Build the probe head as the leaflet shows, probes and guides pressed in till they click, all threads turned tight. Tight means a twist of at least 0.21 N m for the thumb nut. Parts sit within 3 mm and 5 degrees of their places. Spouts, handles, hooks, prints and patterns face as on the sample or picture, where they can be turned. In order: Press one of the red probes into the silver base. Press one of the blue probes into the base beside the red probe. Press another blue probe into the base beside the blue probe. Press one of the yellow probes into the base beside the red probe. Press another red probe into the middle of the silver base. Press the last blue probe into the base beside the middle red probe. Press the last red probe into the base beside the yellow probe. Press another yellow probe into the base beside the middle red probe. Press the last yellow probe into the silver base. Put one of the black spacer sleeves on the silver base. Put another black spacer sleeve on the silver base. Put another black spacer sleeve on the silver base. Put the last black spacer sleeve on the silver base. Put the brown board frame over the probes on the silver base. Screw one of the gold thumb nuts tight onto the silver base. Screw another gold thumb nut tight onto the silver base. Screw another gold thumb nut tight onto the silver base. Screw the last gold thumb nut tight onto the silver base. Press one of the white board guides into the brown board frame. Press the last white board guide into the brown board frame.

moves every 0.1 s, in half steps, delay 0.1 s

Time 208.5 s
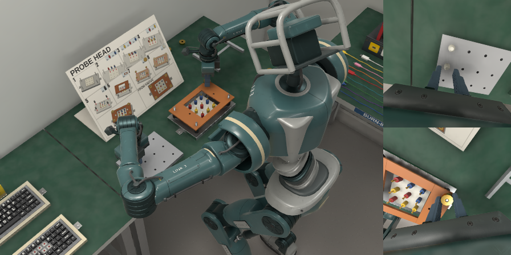C552 R511826564500600500502500600027e579770597 L446830471499600500569500572028e460760399

R500500500500550500500
R500500500500580500500
R500500500500600500500
R500500500498612499500
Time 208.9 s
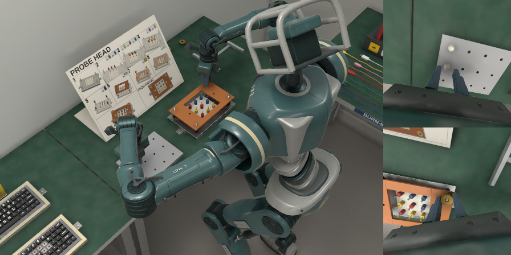C552 R511826564500600500542500591027e579770597 L446830471499600500569500572028e460760399

R500500500498614499500e498500499
R500500500499614498500
R500500500500612500500
R499500502500614500500
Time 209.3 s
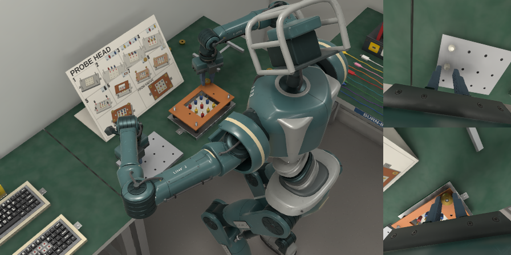C552 R511826564500600500594500533027e578771597 L446830471499600500569500572028e460761399

R499500502501616498500
R501500502500614500500
R501500502500614500500
R502500501499614498500
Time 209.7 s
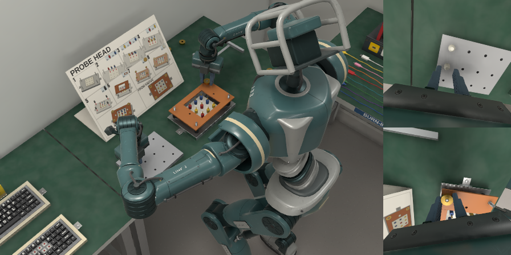C552 R511826564499600500589501454027e579772597 L446830471499600500569500572028e460761399

R502500501499614498500
R502500501499614498500
R502500501499614498500
R502500501499614498500
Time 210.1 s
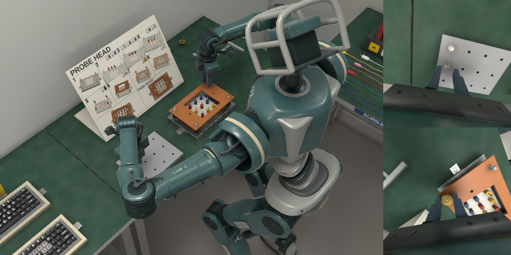C552 R511826564500600500528500404027e579773597 L446830471500600500569500572028e460761399

R502500501498614499500
R502500501500612500500e500500500
R502500501498614499500
R502500501499614498500
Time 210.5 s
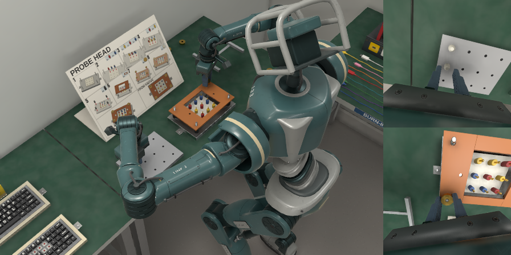C552 R511827564499600500450500413027e579775597 L446830471499600500569500572028e460761399

R502500501499614498500
R502500501500612500500
R502498501501612498500
R502498501501614498500
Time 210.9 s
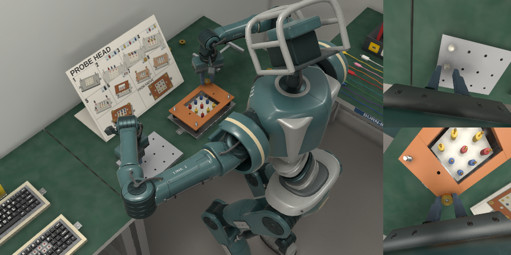C552 R511827564500600500403500476027e579776597 L446830471499600500569500572028e460761399

R502498501500614500500
R502498501498614499500
R502498501499606498510
R500498500501562498506
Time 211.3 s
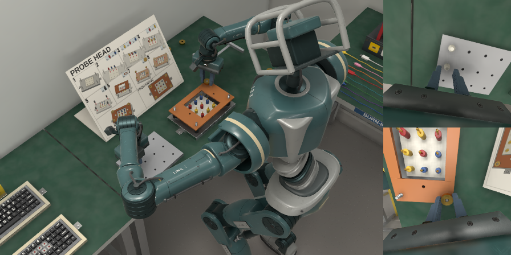C552 R511827564499600500416500554027e579778597 L446830471500600500569500572028e460761399

R500498500500508500500
R500500500500448500500
R500500500500406500500
R499500498500386500500
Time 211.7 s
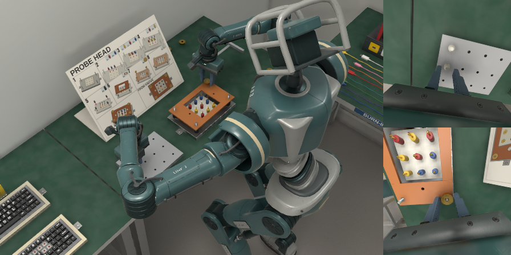C552 R511826564500600500412500548033e579778597 L446830471499600500569500572028e460761399

R501500498500384500500e499486502
R500500500500384500500
R500500500500382500500
R500500500499384502500
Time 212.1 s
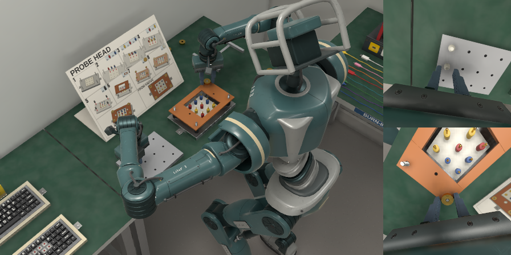C552 R511826564500600500405501468033e578776597 L446830471499600500569500572028e460761399

R500500500499382502500
R500500500500382500500
R500500500502384501500
R500500500499382502500
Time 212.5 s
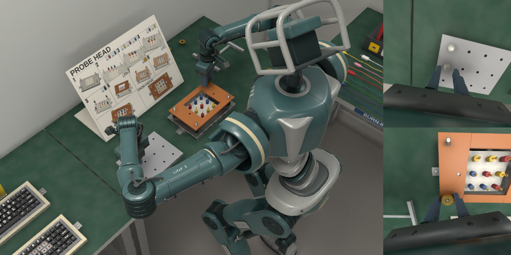C552 R511826564500600500460500408033e578775597 L446830471499600500569500572028e460761399

R500500500499384502500e503486503
R499500502500384500500
R500500500502382501500
R500500500500382500500
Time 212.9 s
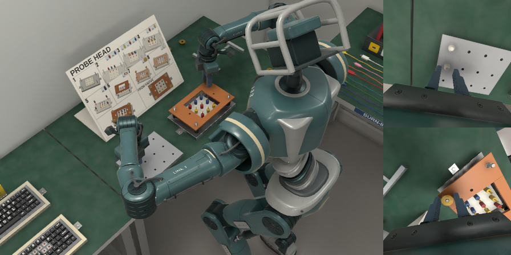C552 R511826564500600500541500409033e579773597 L446830471499600500569500572028e460761399

R500500500500382500500
R500500500500382500500
R500500500499384502500
R500500500499382502500
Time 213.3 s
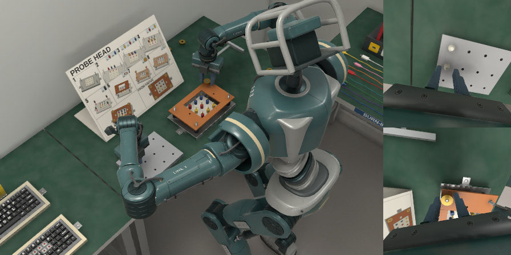C552 R511826564500600500595500469033e578772597 L446830471499600500569500572028e460761398

R500500500500382500500
R500500500500382500500
R500500500500382500500e498490499
R500500500499382502500
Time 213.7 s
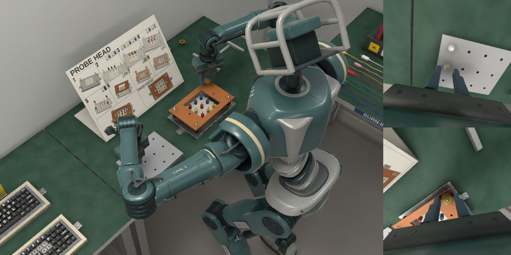C552 R511826564500600500586500551033e578771597 L446830471499600500569500572028e460761398

R500500500499384502500
R500502500502382501500
R500500500502392501467
R500500500500430500500
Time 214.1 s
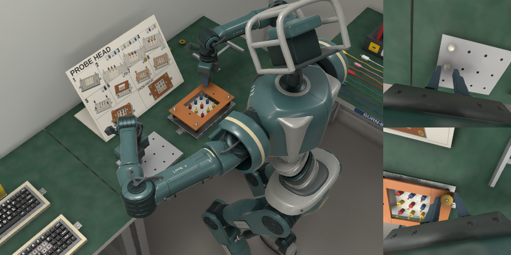C552 R511826564500600500521500598031e579770598 L446830471500600500569500572028e460760399

R500500500500476500500
hold
hold
R500500500500524500500
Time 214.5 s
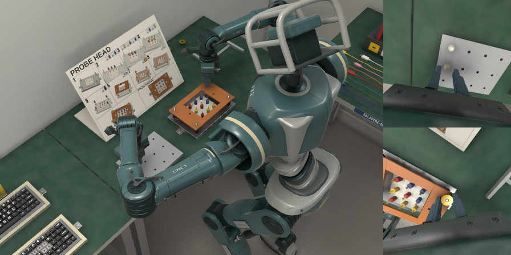C552 R511826564500600500501500600026e578770597 L446830471499600500569500572028e460760399

R500500500500552500500
R500500500500580500500
R500500500498600499500
R500500500498610499500
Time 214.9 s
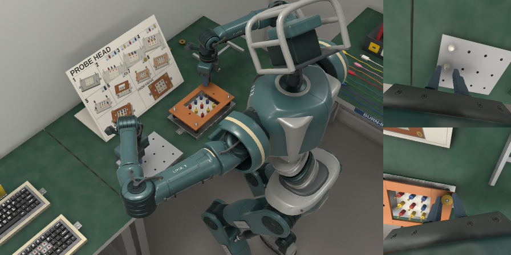C552 R511826564500600500542500591025e578770597 L446830471499600500569500572028e460760399

R500500500498614499500e498500499
R500500500500612500500
R500500500500614500500
R500500500498614499500
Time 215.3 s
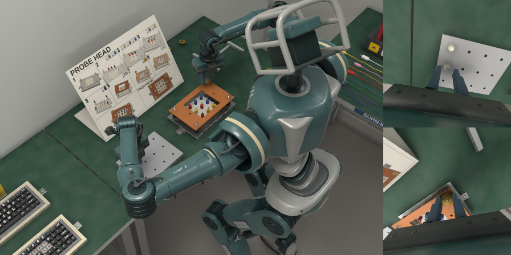C552 R511827564500600500594500533025e578771597 L446830471499600500569500572028e460761399

R500500500498614499500
R500498500498612499500
R500498500501612498500
R500498500499614498500
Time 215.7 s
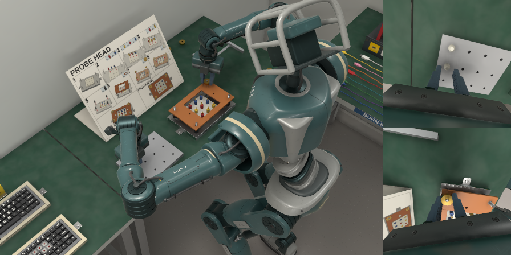C552 R511827564499600500589500454025e579772597 L446830471499600500569500572028e460761399

R500498500498614499500
R500498500500614500500
R500498500500614500500
R500498500500614500500e500500500
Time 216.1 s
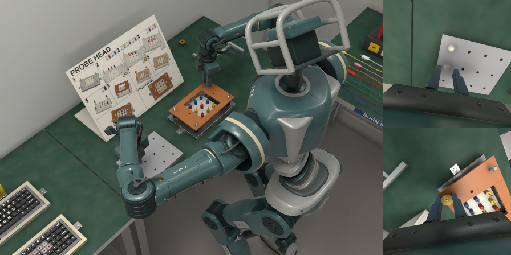C552 R511827564500600500518500402025e579774597 L446830471499600500569500572028e460761399

R502498501498612499500
R502498501498614499500
R502498501498614499500
R500498500499616498500
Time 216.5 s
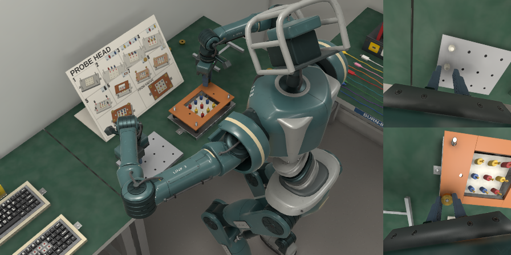C552 R511827564500600500450500414025e579774597 L446830471500600500569500572028e460761399

R500498500499614498500
R502498501500614500500
R502498501500614500500
R502498501500614500500
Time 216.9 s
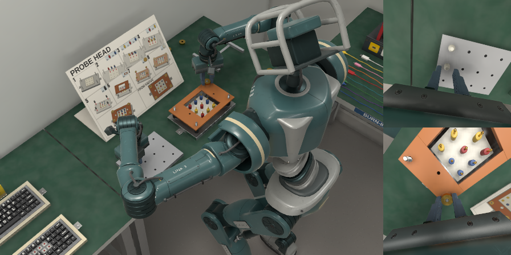C552 R511827564500600500401500487025e579776597 L446830471500600500569500572028e460761399

R502498501501612498500
R502498501499612498500
R502498501498604499510
R502498501500564500508
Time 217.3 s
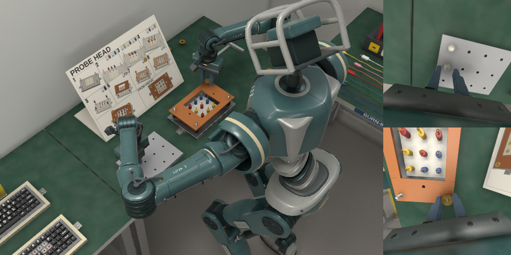C552 R511827564500600500415500553027e579778597 L446830471500600500569500572028e460761399

R500500500501510498500
R500502500501448498500e498488501
R500500500500406500500
R500500500500386500500
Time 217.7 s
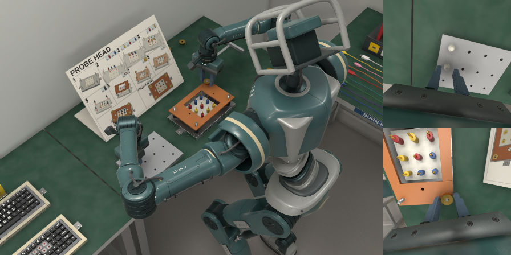C552 R511827564500600500413500548033e578778597 L446830471499600500569500572028e460761399

R500500500500382500500
R500500500500382500500
R500500500500382500500
R501500498500384500500
